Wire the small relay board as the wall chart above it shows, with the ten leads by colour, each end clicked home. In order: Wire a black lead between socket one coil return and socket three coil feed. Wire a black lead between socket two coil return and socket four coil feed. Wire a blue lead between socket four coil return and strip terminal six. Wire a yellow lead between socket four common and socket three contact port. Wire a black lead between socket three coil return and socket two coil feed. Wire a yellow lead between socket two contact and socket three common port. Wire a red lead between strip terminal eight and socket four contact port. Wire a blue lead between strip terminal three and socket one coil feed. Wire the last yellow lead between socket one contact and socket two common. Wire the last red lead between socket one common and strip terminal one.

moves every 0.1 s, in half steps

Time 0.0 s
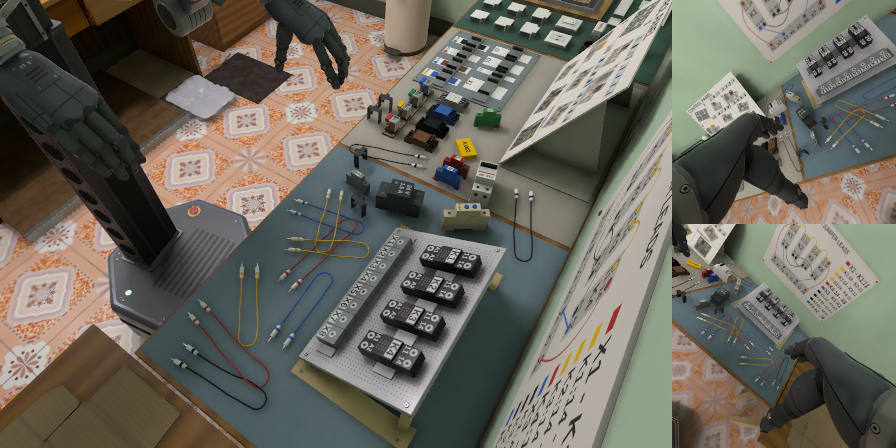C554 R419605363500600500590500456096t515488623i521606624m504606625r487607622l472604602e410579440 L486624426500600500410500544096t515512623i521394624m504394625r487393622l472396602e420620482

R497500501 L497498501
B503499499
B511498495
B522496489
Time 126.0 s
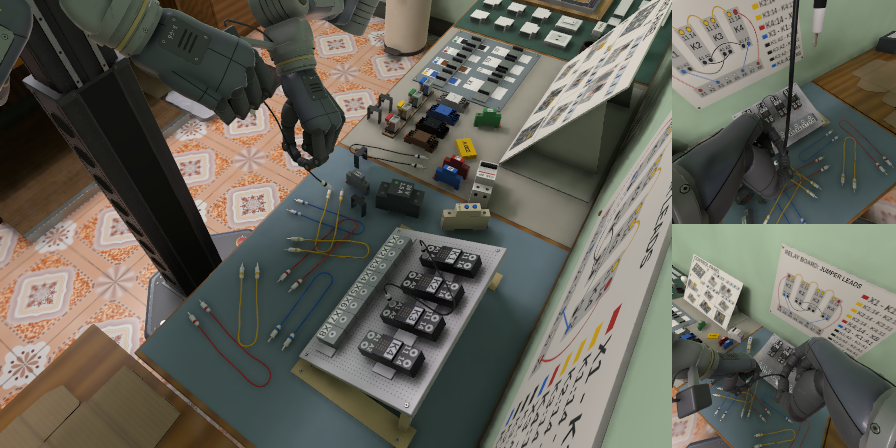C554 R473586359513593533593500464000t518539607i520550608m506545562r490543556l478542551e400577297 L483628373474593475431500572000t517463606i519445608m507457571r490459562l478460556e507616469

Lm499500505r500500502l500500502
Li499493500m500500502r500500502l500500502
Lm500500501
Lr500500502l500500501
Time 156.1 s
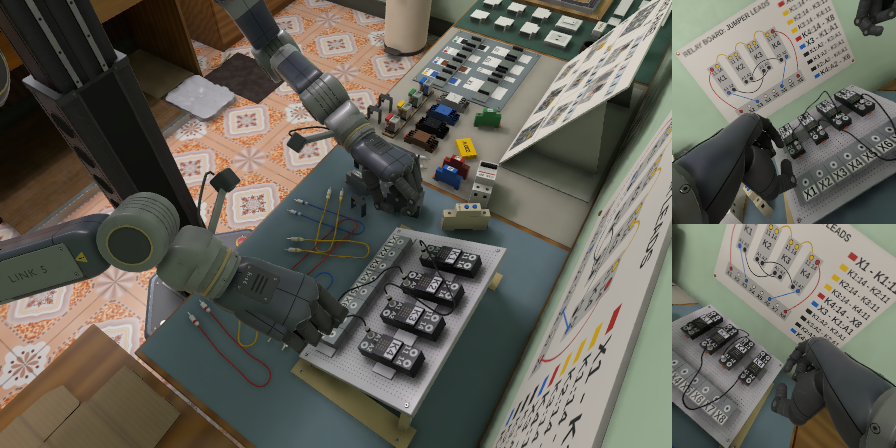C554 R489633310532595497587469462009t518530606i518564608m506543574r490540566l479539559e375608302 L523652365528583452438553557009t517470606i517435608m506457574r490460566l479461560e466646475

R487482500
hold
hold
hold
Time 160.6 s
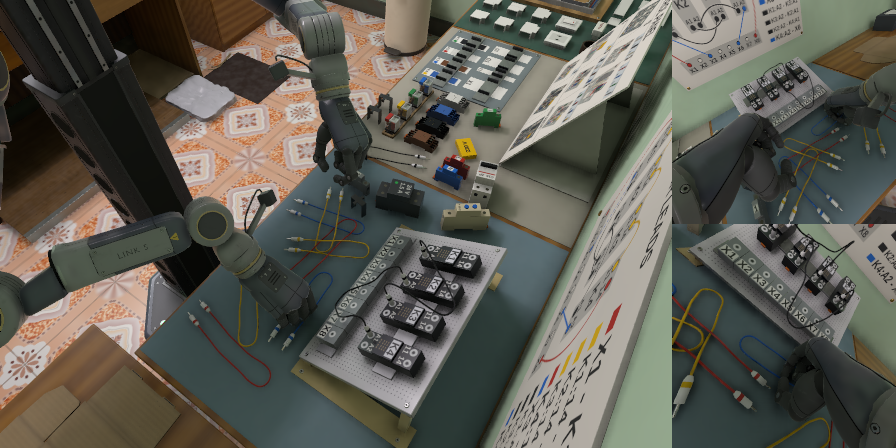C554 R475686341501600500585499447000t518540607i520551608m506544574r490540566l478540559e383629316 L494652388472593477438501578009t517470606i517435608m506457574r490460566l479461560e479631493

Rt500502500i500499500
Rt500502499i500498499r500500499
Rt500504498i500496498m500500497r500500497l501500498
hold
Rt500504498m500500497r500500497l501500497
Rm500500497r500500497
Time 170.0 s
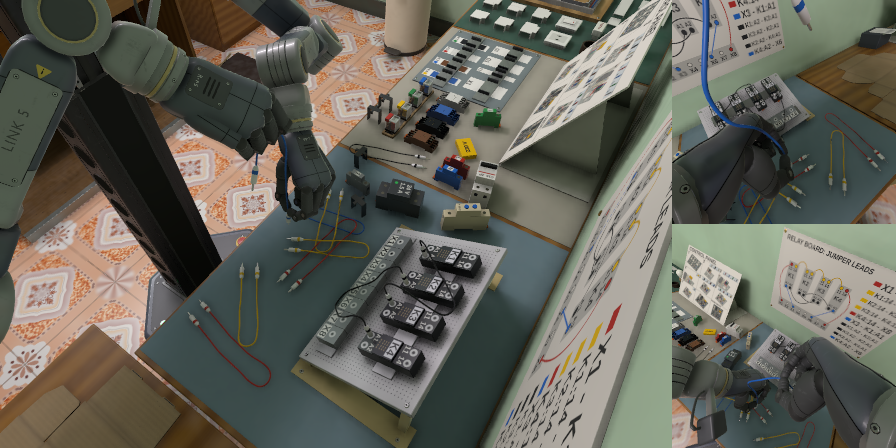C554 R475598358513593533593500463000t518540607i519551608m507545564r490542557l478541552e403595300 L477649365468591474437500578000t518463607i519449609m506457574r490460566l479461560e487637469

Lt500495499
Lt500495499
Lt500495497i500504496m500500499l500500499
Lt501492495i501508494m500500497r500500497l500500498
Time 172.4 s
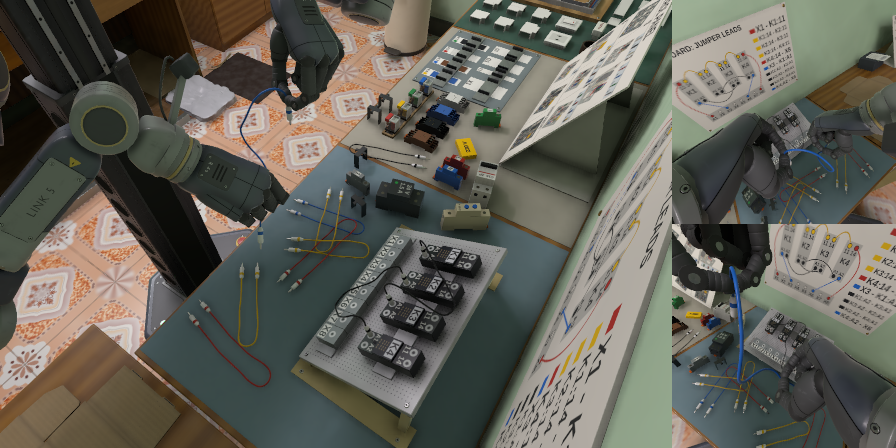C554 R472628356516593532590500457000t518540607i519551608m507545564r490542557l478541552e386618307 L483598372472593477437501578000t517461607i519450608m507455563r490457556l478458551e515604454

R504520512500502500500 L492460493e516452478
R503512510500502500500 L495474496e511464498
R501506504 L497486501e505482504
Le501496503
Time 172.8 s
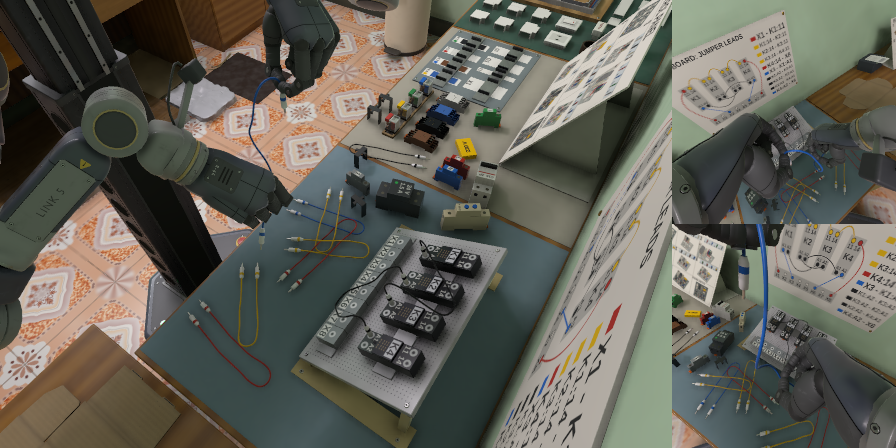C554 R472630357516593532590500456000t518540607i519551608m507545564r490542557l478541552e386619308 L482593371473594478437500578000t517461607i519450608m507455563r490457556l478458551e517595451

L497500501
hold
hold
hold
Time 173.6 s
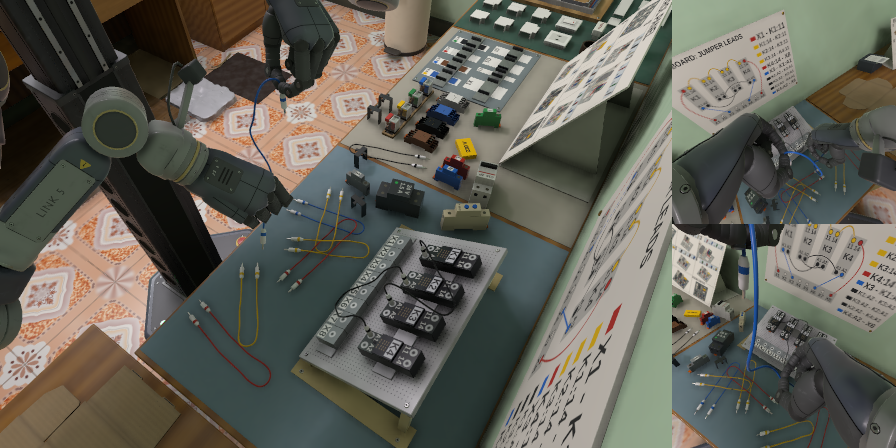C554 R472630357516593532590500456000t518540607i519551608m507545564r490542557l478541552e386620308 L482593371472594478437500578000t517461607i519450608m507455563r490457556l478458551e517595451

Rt500499498i500503499m500500502r500498502l500500502
Rt500492500i499510500m500499507r500498506l501498505
Rt500489501i498513500r500499504l500499504
Rm500500506r500500503
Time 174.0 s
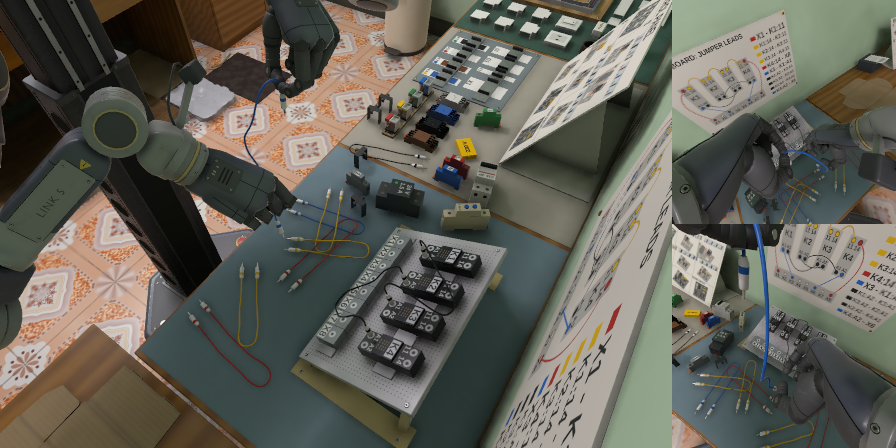C554 R472630357516593532590500456006t518532607i518562607m507544571r490540562l478540557e386620308 L482593371472594478437500578000t517461607i519450608m507455563r490457556l478458551e517595451

Rt500496500m500500505r500500502l500500502
Rt500499499r500500502
Rm500500502r500500502
R492500493r500500502l500500501
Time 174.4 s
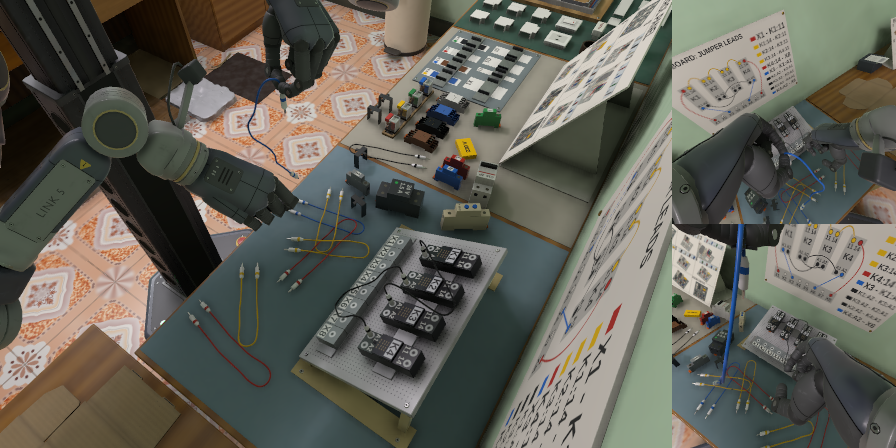C554 R472630357516593532590500456010t518530606i518565608m507544574r490540564l478540558e386620308 L482593371472594478437500578000t517461607i519450608m507455563r490457556l478458551e517595451

R478504473500498500500r500500502
R463518455500496500500
R453538442500492500500l501499501e392518527
R457558448500492500500e395520538
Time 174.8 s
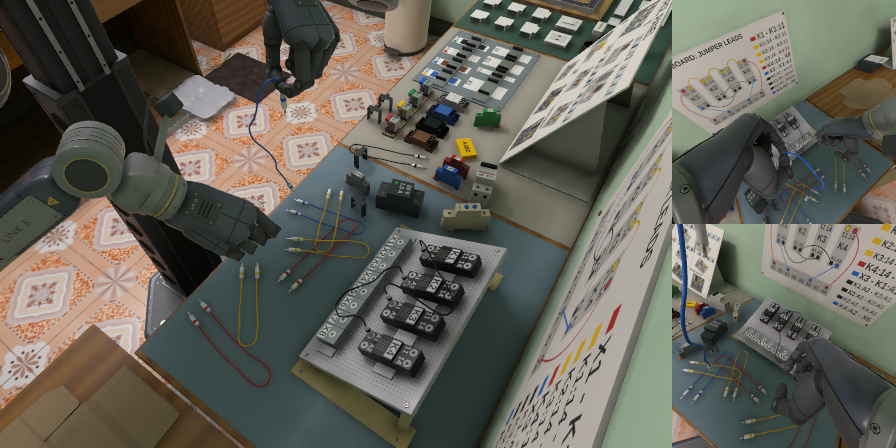C554 R464636347515593533591500459010t518530606i518565608m507544574r490540566l478539559e370622312 L482593371472593478437500578000t517461607i519450608m507455563r490457556l478458551e517595451

R472574466500492500500e420524545
R486576484500494500500e446522542
R494560494498496499500e468516529
R497538497
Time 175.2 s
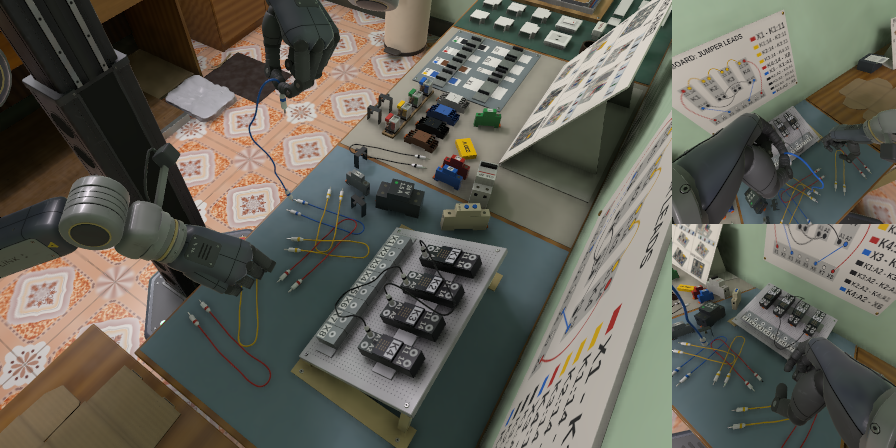C554 R462651343514593533593500463010t518530606i518565608m507544574r490540566l479539560e356627320 L482593371472594478437500578000t517461607i519450608m507455563r490457556l478458551e517595451

R496516499500498500500
R497502501
hold
hold
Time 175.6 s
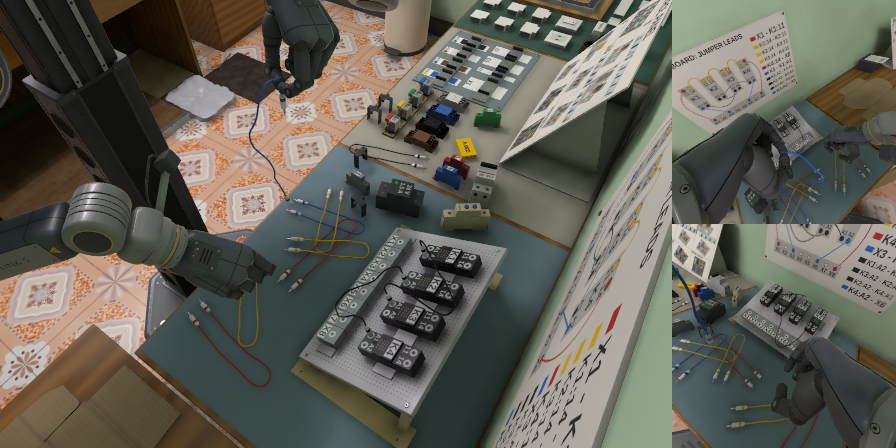C554 R461652343513593533593500464010t518530606i518565608m507544574r490540566l479539560e355627321 L482593371472594478437500578000t517461607i519450608m507455563r490457556l478458551e517595451

hold
hold
hold
hold
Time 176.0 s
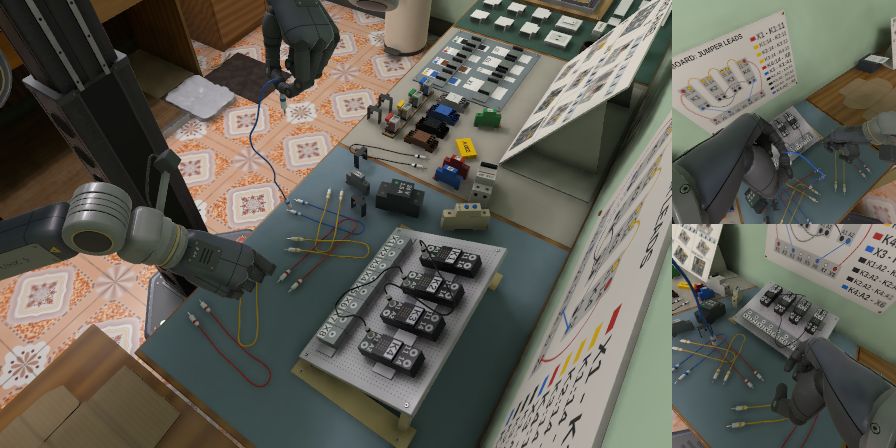C554 R461652343513593533593500464010t518530606i518565608m507544574r490540566l479539560e356627321 L482593371472594478437500578000t517461607i519450608m507455563r490457556l478458551e517595451

hold
hold
hold
hold
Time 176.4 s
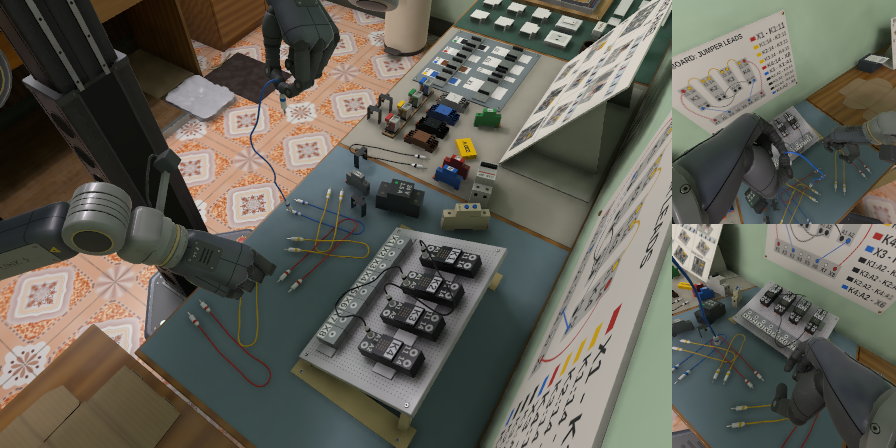C554 R461652343513593533593500464010t518530606i518565608m507544574r490540566l479539560e356627321 L482593371472594478437500578000t517461607i519450608m507455563r490457556l478458551e517595451

hold
hold
hold
hold
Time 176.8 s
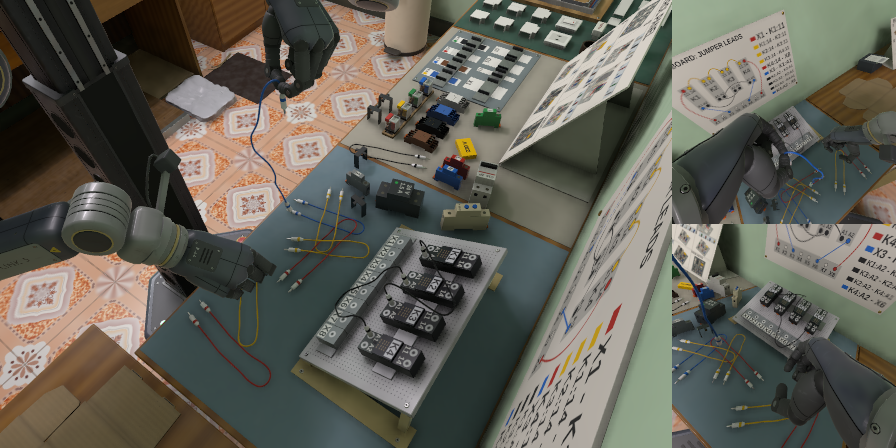C554 R461652343513593533593500464010t518530606i518565608m507544574r490540566l479539560e356627321 L482593371472594478437500578000t517461607i519450608m507455563r490457556l478458551e517595451

hold
hold
hold
hold
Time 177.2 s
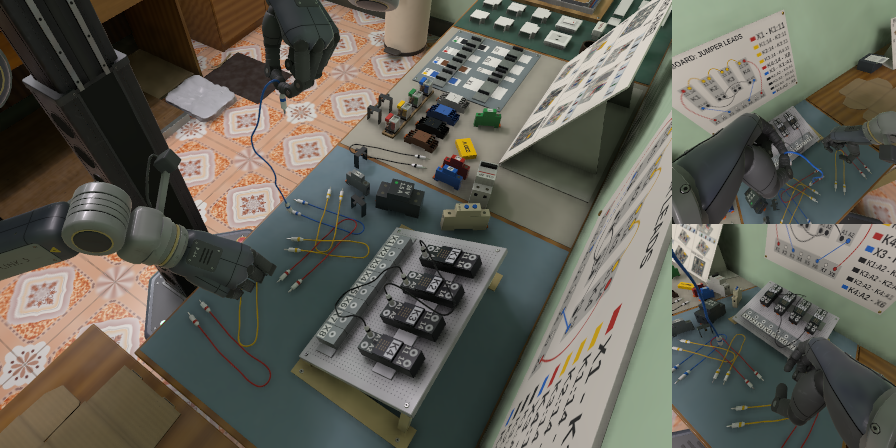C554 R461652343513593533593500464010t518530606i518565608m507544574r490540566l479539560e356627321 L482593371472594478437500578000t517461607i519450608m507455563r490457556l478458551e517595451

R511496523502500494500
R525490547502500488500
R537486569504500484500
R541484581504498482500
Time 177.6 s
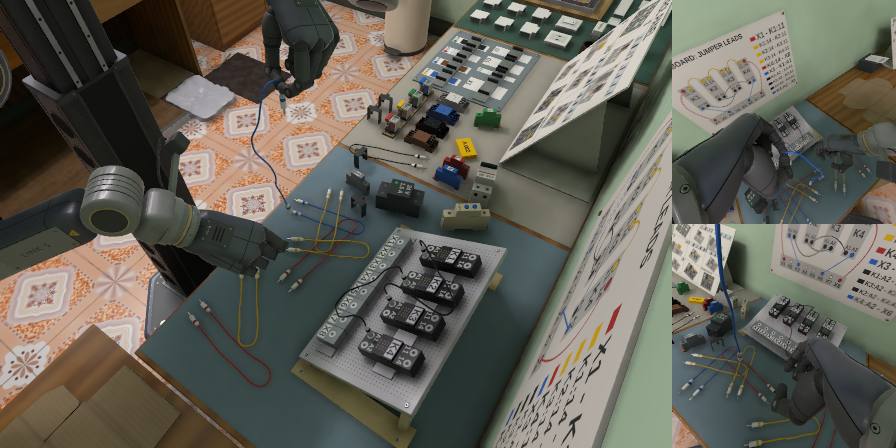C554 R468650354521591536593492464010t518530606i518565608m507544574r490540566l479539560e360632324 L482593371473594478437500578000t517461607i519450608m507455563r490457556l478458551e517595451

R539486574504498482500
R531488560505500485500
R520492545
R513494534
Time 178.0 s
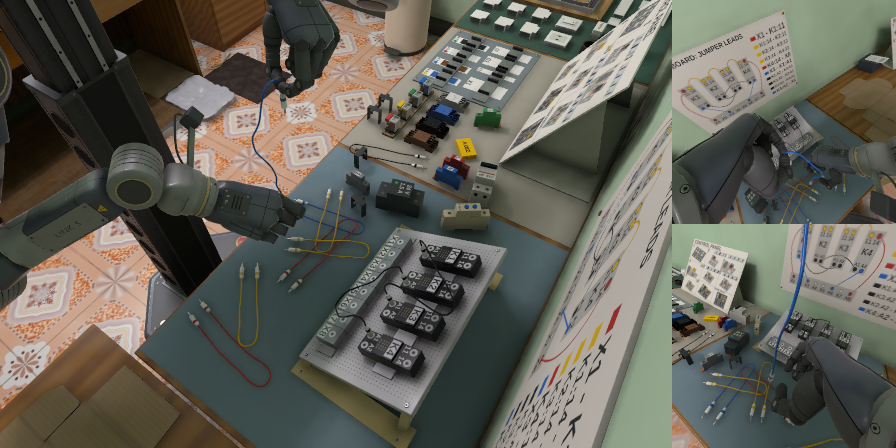C554 R474648366529588538592486464010t518530606i518565608m507544574r490540566l479539560e367639331 L482593371472594478437500578000t517461607i519450608m507455563r490457556l478458551e517595451

R509494529
R508496526
R505498517
hold
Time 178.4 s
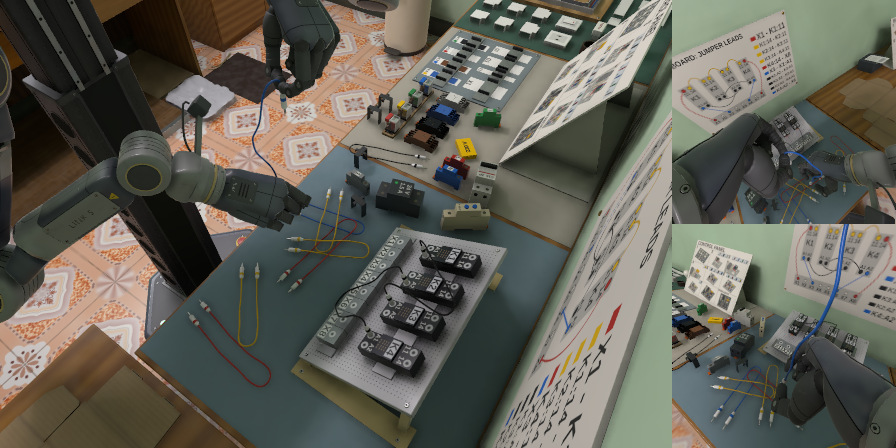C554 R476647370529588538592486464010t518530606i518565608m507544574r490540566l479539560e371642334 L482593371472594478437500578000t517461607i519450608m507455563r490457556l478458551e517595451

hold
hold
R498500499
R499502497t500504500i501496500
R499502497t500505500i501495500
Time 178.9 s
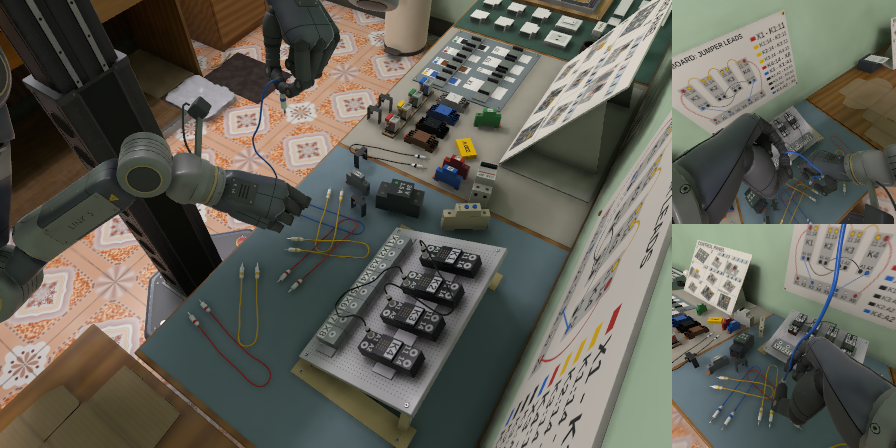C554 R476648370529588538592486464007t518531606i518563608m507544574r490540566l479539560e371642334 L482593371472594478437500578000t517461607i519450608m507455563r490457556l478458551e517595451

hold
Ri500495500
Ri500495500
Rt500501500i500495500
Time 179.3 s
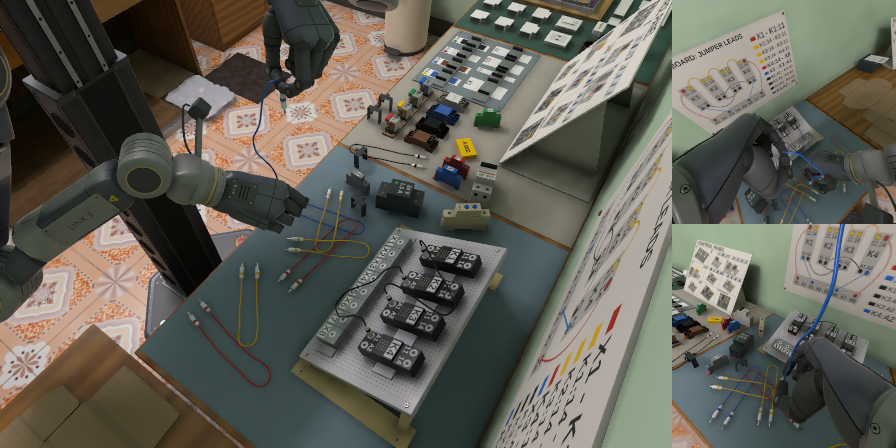C554 R476648369529588538592486464001t518535606i518557608m507544574r490540566l479539560e371642334 L482593371472594478437500578000t517461607i519450608m507455563r490457556l478458551e517595451

Rt500502500i501495500
Rt500503500i501495500
Rt500503500i501495500
Rt500503500i501495499
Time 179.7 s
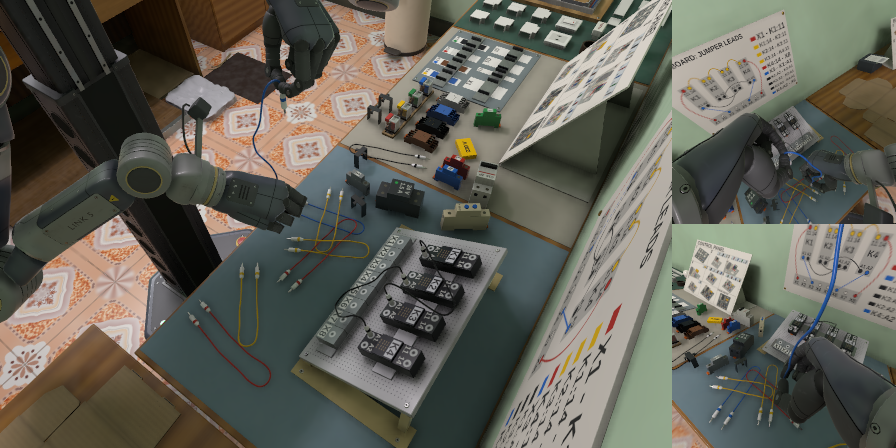C554 R476648369529588538592486464000t518537607i519552608m507544574r490540566l479539560e371642334 L482593371472594478437500578000t517461607i519450608m507455563r490457556l478458551e517595451

Rt500504500i501495499
Rt500505500
Ri500497498
Rt500503498i500496497
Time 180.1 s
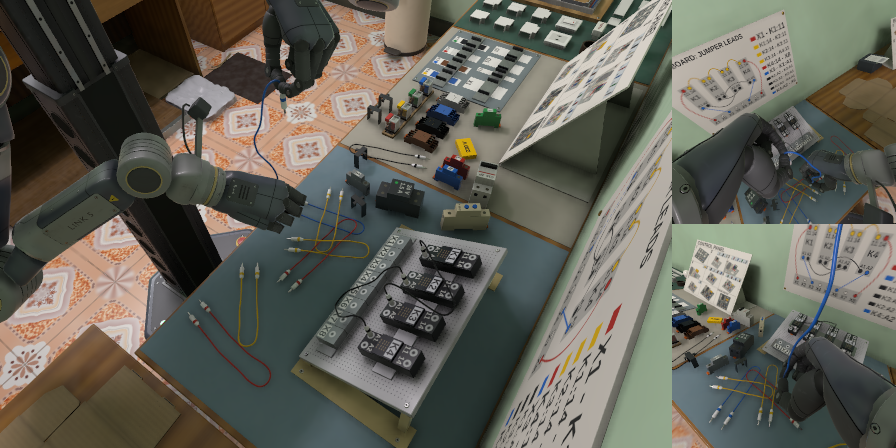C554 R476648369529588538592486464000t518539608i520551609m507544574r490540566l479539560e371642334 L482593371472594478437500578000t517461607i519450608m507455563r490457556l478458551e517595451

Rt500507495i501492494m500500497r500500497l500500498
Rt501510493i502489492
Rm500500497r500500497l501500497
Rt501511494m500500497r500500497l501501497
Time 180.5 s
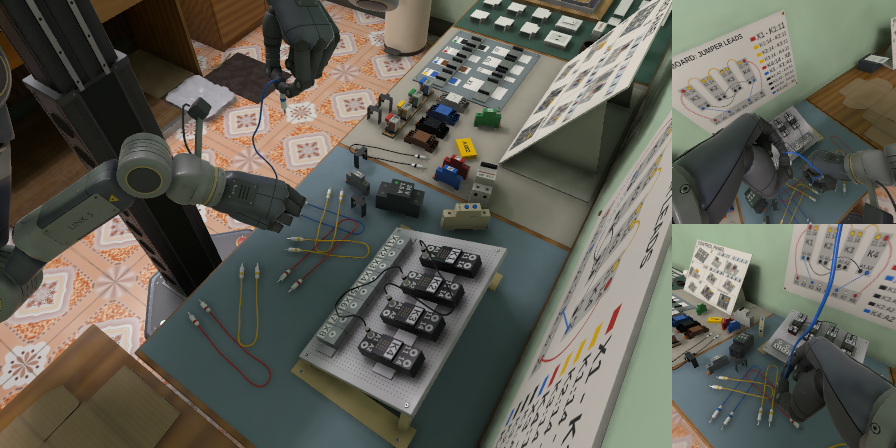C554 R476648369529588538592486464000t518539607i519550608m507544571r490540563l479539557e371642334 L482593371472594478437500578000t517461607i519450608m507455563r490457556l478458551e517595451

Rm500500497r500500497
Rm500500497r500500497l500500498
Rm500500497r500500497l500500498
Rm500500497l500500498
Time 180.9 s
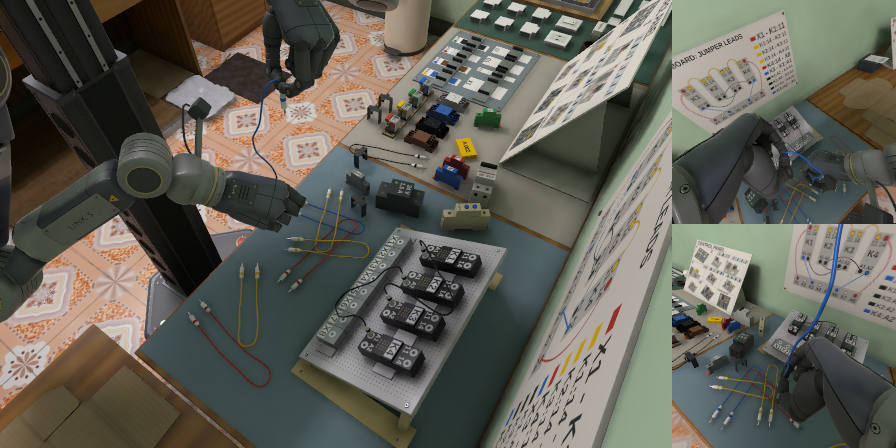C554 R476648369529588538592486464000t518539607i519550608m507544568r490540560l479540554e371642334 L482593371472594478437500578000t517461607i519450608m507455563r490457556l478458551e517595451

Rm500500497r500501497l500501498
Rm500500497l500501498
Rm500500497l500501498
Rr500501499
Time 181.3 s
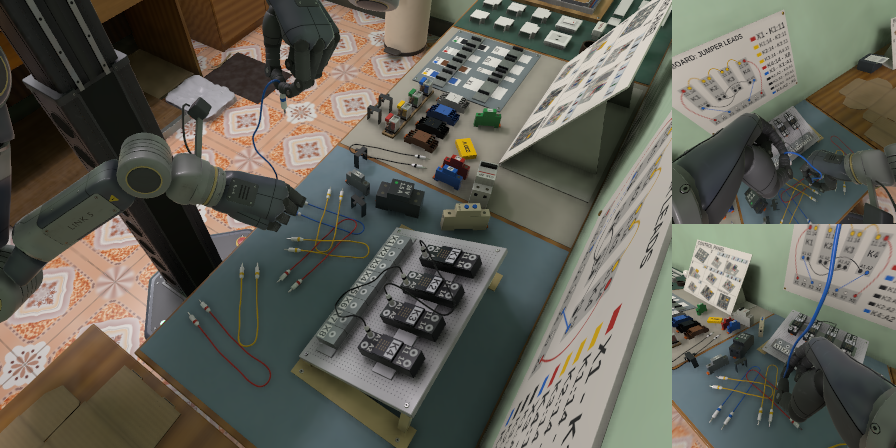C554 R476648369529588538592486464000t518539607i519550608m507544564r490541557l478541552e371642334 L482593371472594478437500578000t517461607i519450608m507455563r490457556l478458551e517595451

Rm500501498l500501499
Rr499501499
Rr499501499
R502496488499500497500 L504508499499502497500
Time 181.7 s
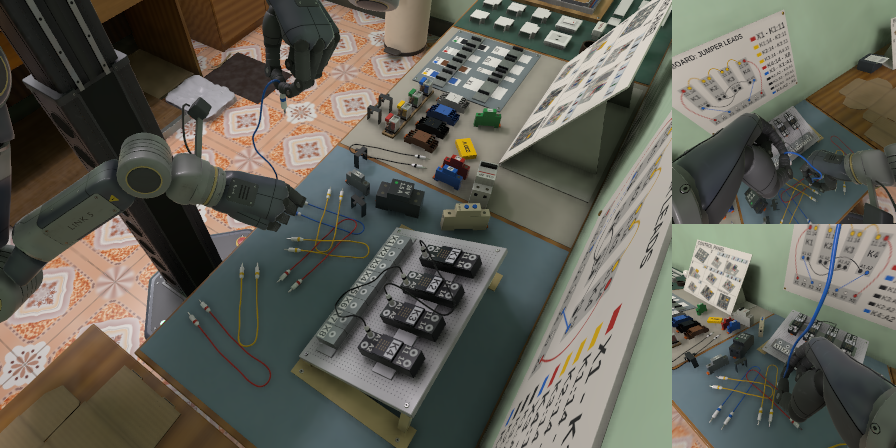C554 R476648369529588538592486464000t518539607i519550608m507545562r490542556l478542551e371642334 L482593371473594478437500578000t517461607i519450608m507455563r490457556l478458551e517595451

R509488469495500496500r500501499 L512524496496502492500
R520480445491502495500 L521546489495504485500
R527472427489502494500e513474458 L531562484493506478500
R529468415488502491500e511466451 L537574481490506475500
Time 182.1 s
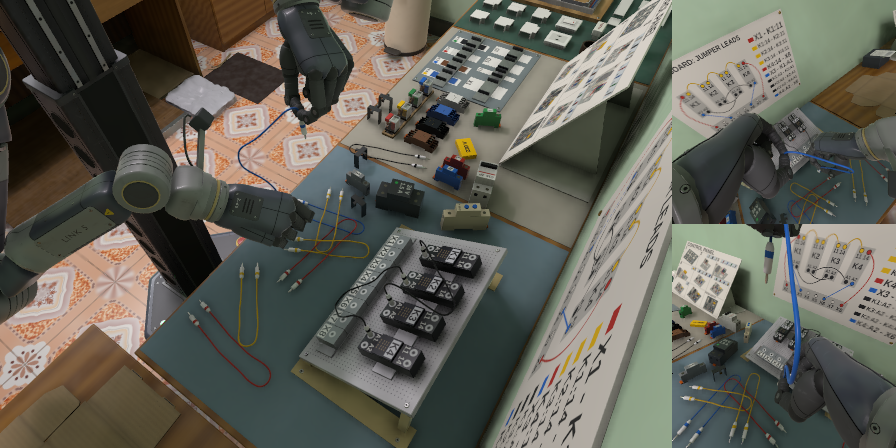C554 R481643356533589532591480464000t518539607i519550608m507545562r490543556l478542551e372638328 L489605368483595475441511580000t517461607i519450608m507455563r490457556l478458551e515604456

R529466413488504491500e511466453 L538578482490506475500e469562550
R531466413486504491500e512466455 L538578482491506473500e465560551
R531468413486502491500 L540578483489506473500e457558548
R533482414486502491500 L539580480489506473500e454558545
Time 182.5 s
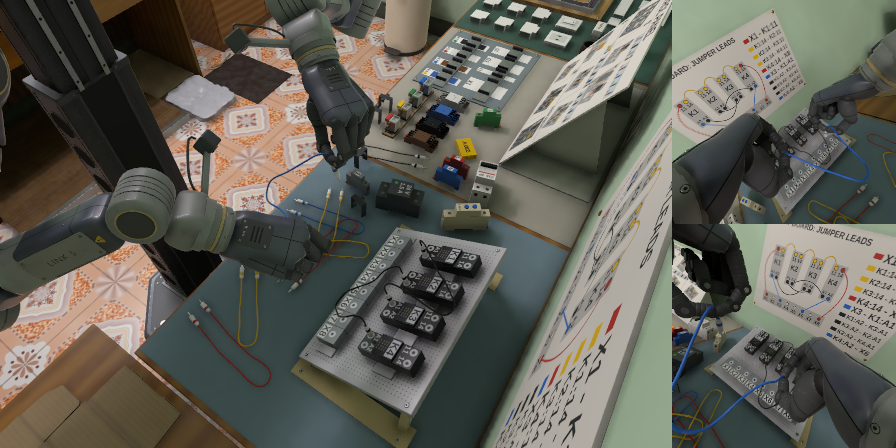C554 R489636336539589523589470465000t518539607i519550608m507545562r490543556l478542551e375630318 L498622364501595468449528581000t517461607i519450608m507455563r490457556l478458551e507617467

R538502414486504491500 L539580480491506473500e452552540
R540528425486504491500 L541580481491506473500e451546535
R539552440486504491500 L541580481491506473500
R533562457488504493500 L540578483492506476500
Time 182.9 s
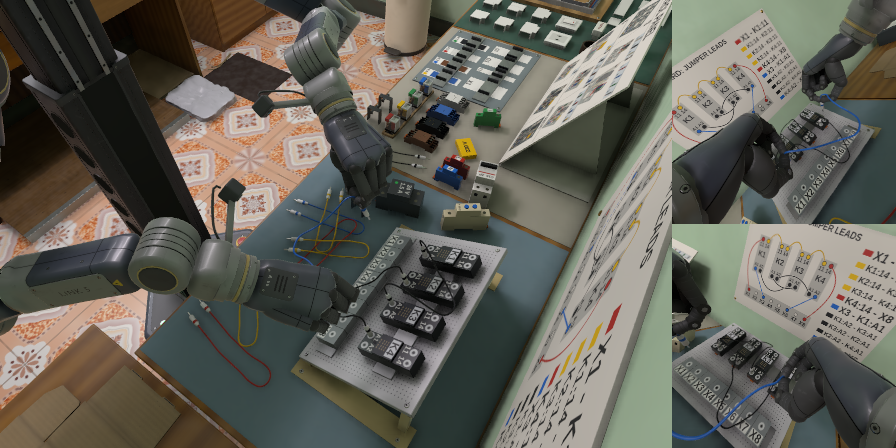C554 R498644320545589513586462466000t518539607i519550608m507545562r490543556l478542551e376628316 L508640359517591462460542581000t517461607i519450608m507455563r490457556l478458551e497627474

R525556471491502495500 L538574484492506480500
R519544482495500496500 L533560486494504487500
R513536488 L525544490
R506526494 L515524495499500497500
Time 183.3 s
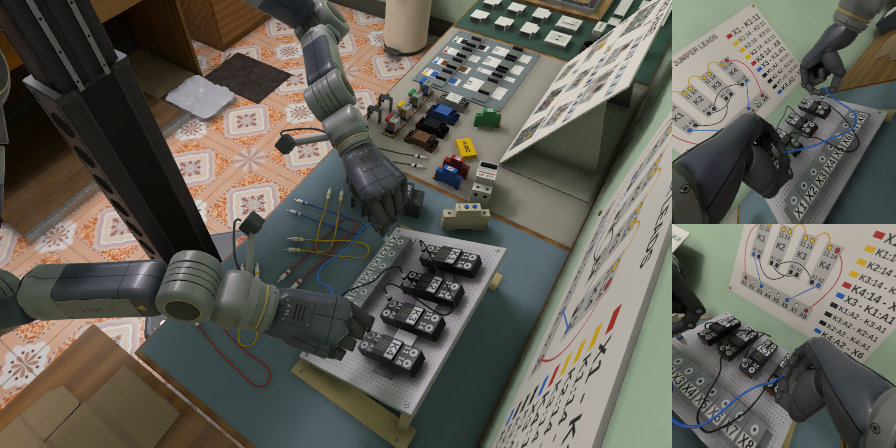C554 R502653316546588510585459467000t518539607i519550608m507545562r490543556l478542551e378631318 L515652356524588459465547581000t517461607i519450608m507455563r490457556l478458551e491632476

L504508499
R499500502
hold
hold
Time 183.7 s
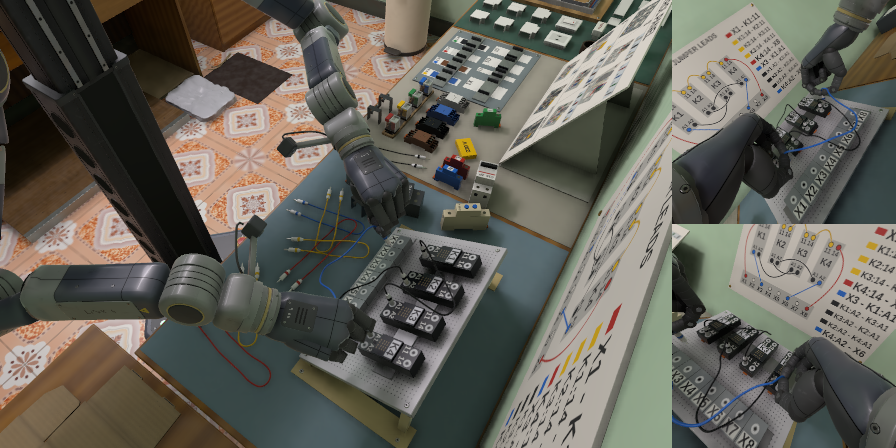C554 R502654316546588510585459467000t518539607i519550608m507545562r490543556l478542551e378631318 L515652356524588458466548581000t517461607i519450608m507455563r490457556l478458551e490632476

hold
R502498501497504508500
R502498501495506513500
hold
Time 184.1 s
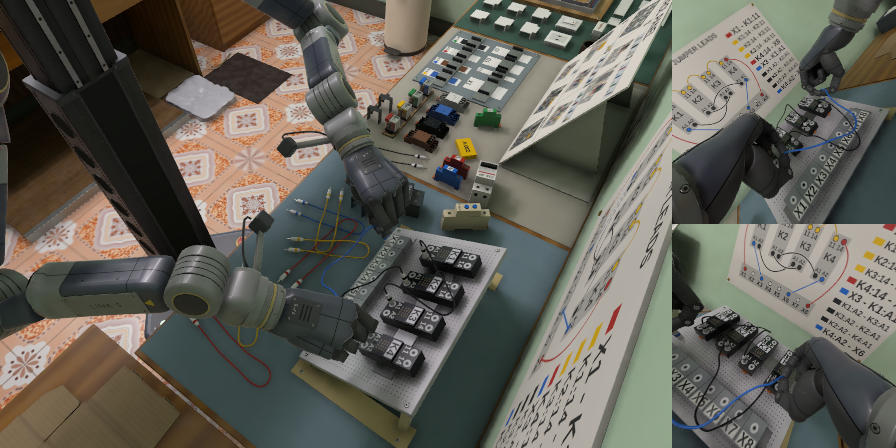C554 R503654315541591507586463466000t518539607i519550608m507545562r490543556l478542551e381631318 L515652356524588458466548581000t517461607i519450608m507455563r490457556l478458551e490632476

hold
R498498499
hold
hold
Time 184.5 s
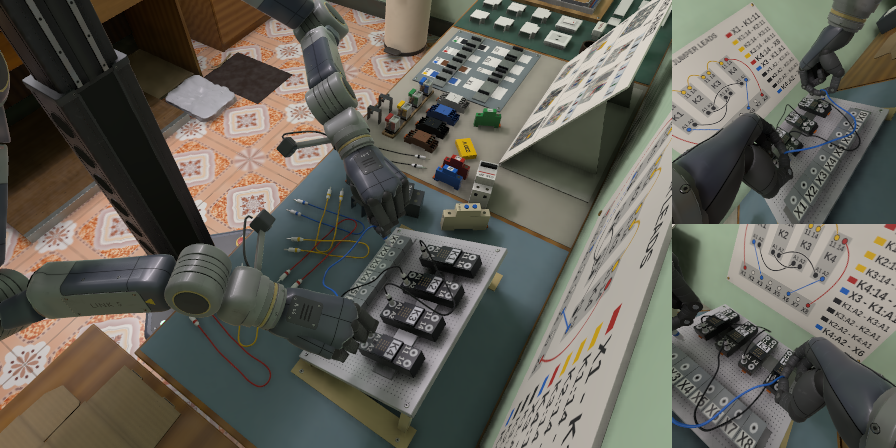C554 R503654315541591507586463465000t518539607i519550608m507545562r490543556l478542551e381631318 L515652356524588458466548581000t517461607i519450608m507455563r490457556l478458551e490632476

hold
hold
R499500502
R500504500
R503508499
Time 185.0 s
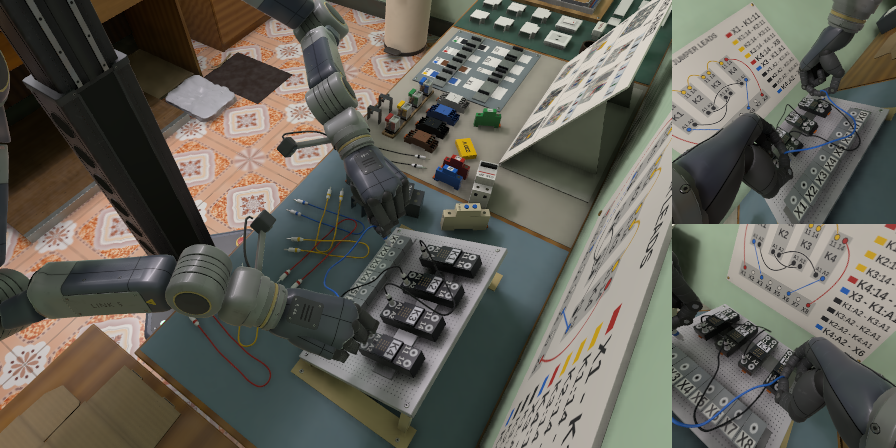C554 R503655315541591507586463465000t518539607i519550608m507545562r490543556l478542551e381631318 L515652356524588458466548581000t517461607i519450608m507455563r490457556l478458551e490632476

R503508499
R500508500
hold
R500506500
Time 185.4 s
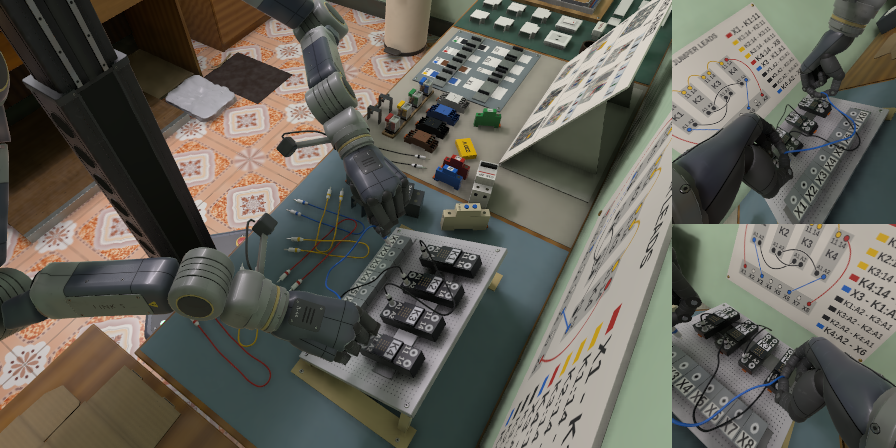C554 R503656315542591507586463465000t518539607i519550608m507545562r490543556l478542551e381631318 L515652356524588458466548581000t517461607i519450608m507455563r490457556l478458551e490632476

hold
hold
hold
hold
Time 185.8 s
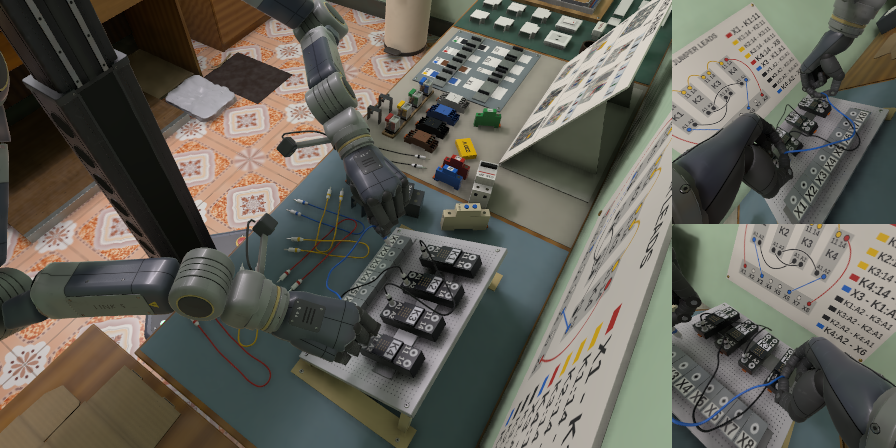C554 R503656315542591507586463465000t518539606i519550608m507545562r490543556l478542551e382631318 L515652356524588458466548581000t517461607i519450608m507455563r490457556l478458551e490632476

hold
hold
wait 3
R498504499
hold
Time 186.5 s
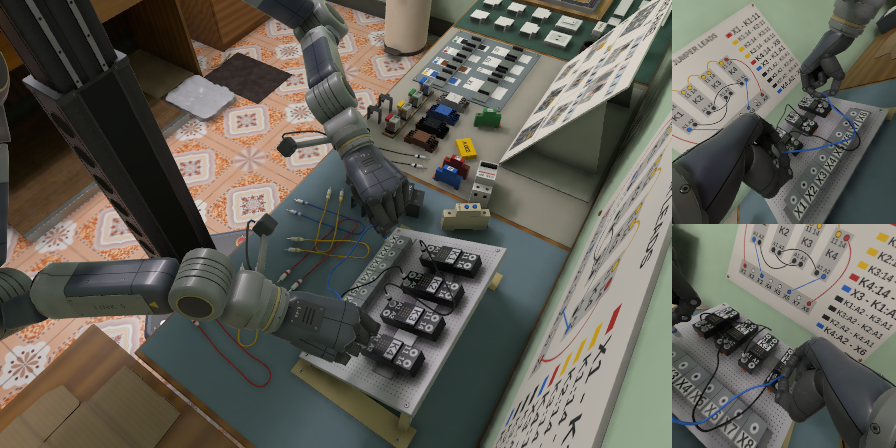C554 R503656315542591507586463465000t518539606i519550608m507545562r490543556l478542551e382631318 L515652356524588458466548581000t517461607i519450608m507455563r490457556l478458551e490632476

hold
hold
hold
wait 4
R501508498t502512493i503488492
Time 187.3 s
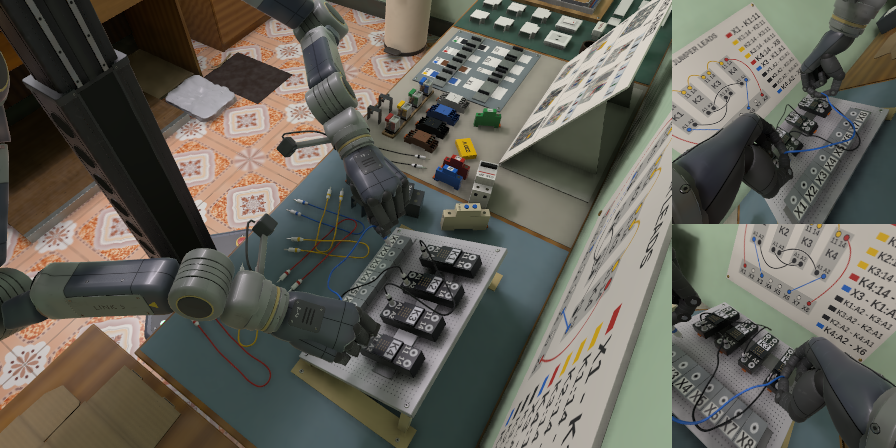C554 R503656315542591507586463465000t518539606i519550608m507545562r490543556l478542551e382631318 L515652356524588458466548581000t517461607i519450608m507455563r490457556l478458551e490632476

R503512499t502517489i503484488
R503516497i504484488
R503520497
R504522495
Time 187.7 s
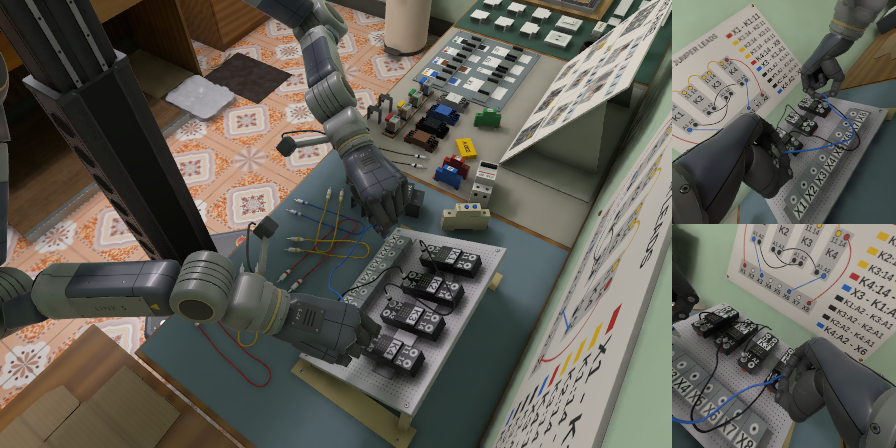C554 R504657315542590507586462466000t518539606i519550607m507545562r490543556l478542551e382631318 L515652356524588458466548581000t517461607i519450608m507455563r490457556l478458551e490632476

R504526495t502517490
R505530493
R506530496
R504530495
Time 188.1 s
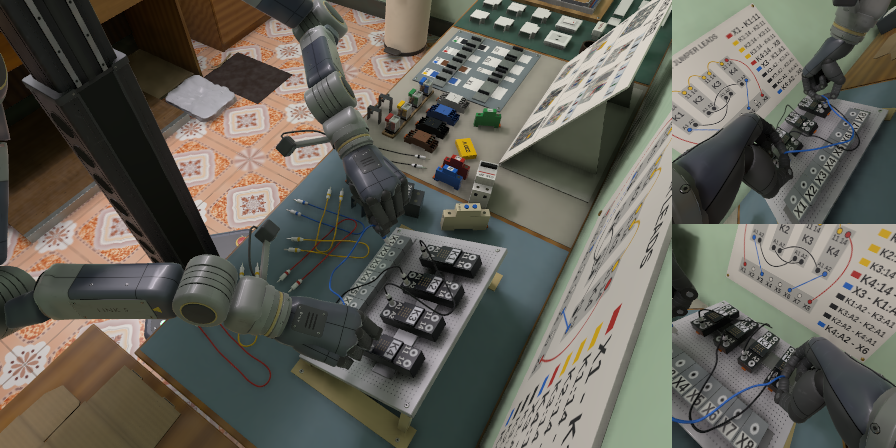C554 R504658314543590507586462466000t518539605i520550606m507545562r490543556l478542551e382631318 L515652356524588458466548581000t517461607i519450608m507455563r490457556l478458551e491632476

R506534494
R507538492
R508542490i503485491
R510546491e507500498
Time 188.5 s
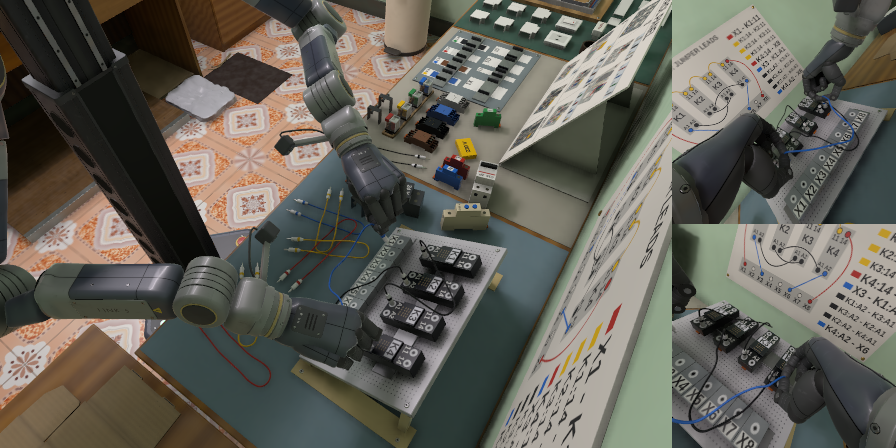C554 R504659314543590507586461466000t519539603i520549604m507545562r490543556l478542551e382631319 L514652356524588458466548581000t517461607i519450608m507455563r490457556l478458551e490632476

R510548489t501517494
R511548487i503486493
hold
R512548490
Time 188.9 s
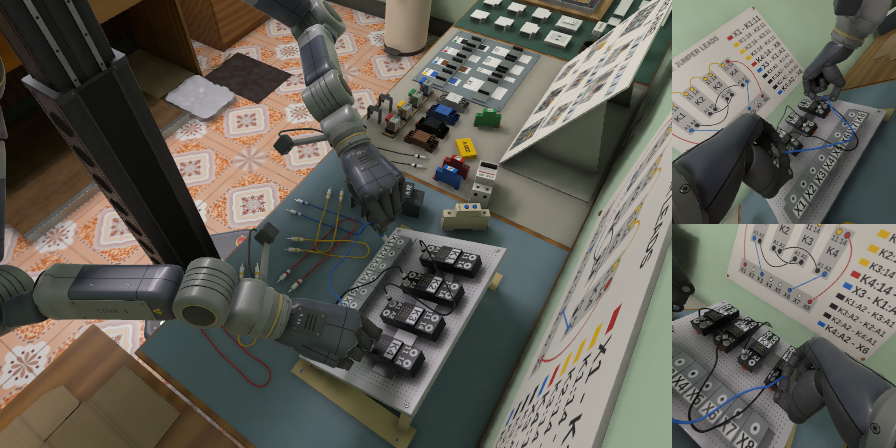C554 R504659314544590507585461466000t519539602i520549603m507545562r490543556l478542551e383631318 L514651357524587458466548581000t517461607i519450608m507455563r490457556l478458551e491632476

R513548492
R510548491
R507548492
R505544491
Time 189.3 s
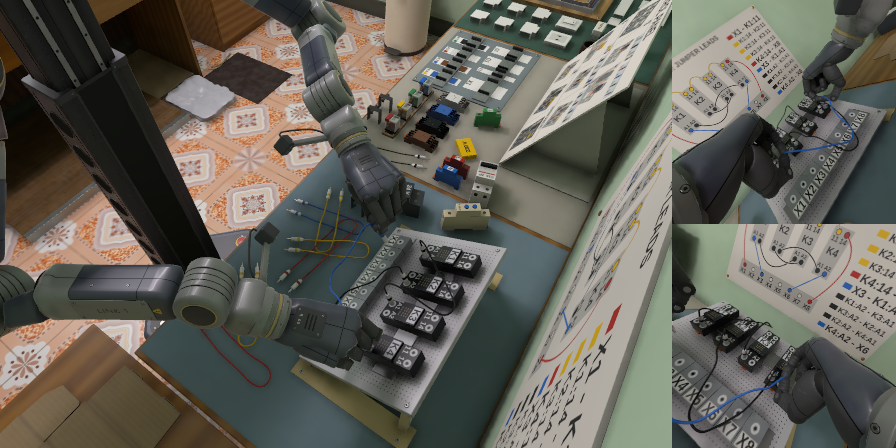C554 R504659314544590507585461466000t519539602i520549603m507545562r490543556l478542551e382631318 L514652356524587458466548581000t517461607i519450608m507455563r490457556l478458551e491632476

R505536493
R504530495
R506524496
R505518498
